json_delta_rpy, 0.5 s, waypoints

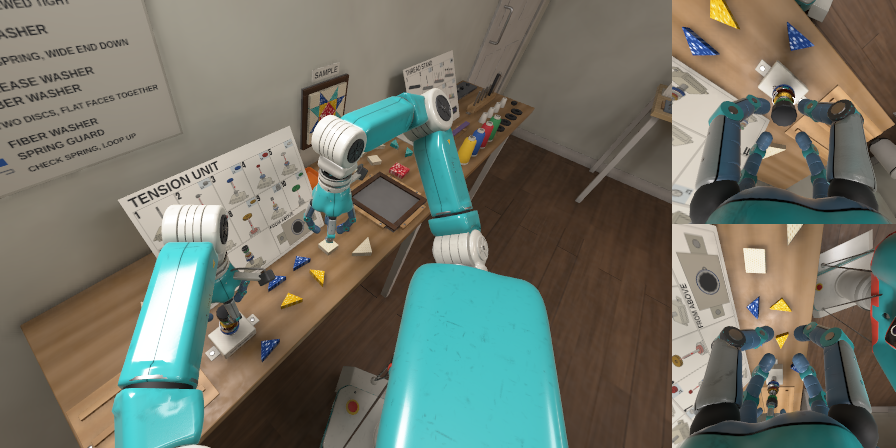R 377 -175 194, 0 0 -100, -38 92 0, 34, tips 0 -24 123, 23 0 123, 0 23 123, -23 0 123. L 502 42 139, -1 1 -100, -90 44 1, 44, tips 0 29 123, 28 0 123, 0 -28 123, -28 0 123. Camera 265 248 676, 15 -67 -73, -94 -33 10

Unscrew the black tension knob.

{"right": {"thumb": {"thumb_x": 0.0, "thumb_y": -0.6, "thumb_z": 0.2}, "index": {"index_x": 0.6, "index_y": 0.0, "index_z": -0.3}, "middle": {"middle_x": 0.0, "middle_y": 0.7, "middle_z": -0.3}, "ring": {"ring_x": -0.7, "ring_y": 0.0, "ring_z": -0.3}}, "left": {"position": {"x": 0.6, "y": -1.2, "z": -19.1}, "rotation": {"roll": -0.2, "pitch": 0.0, "yaw": -12.1}, "grip": 0.22, "thumb": {"thumb_x": 0.0, "thumb_y": -5.6, "thumb_z": -1.0}, "index": {"index_x": -6.5, "index_y": 0.0, "index_z": -1.6}, "middle": {"middle_x": 0.0, "middle_y": 6.6, "middle_z": -1.6}, "ring": {"ring_x": 6.1, "ring_y": 0.0, "ring_z": -1.5}}}
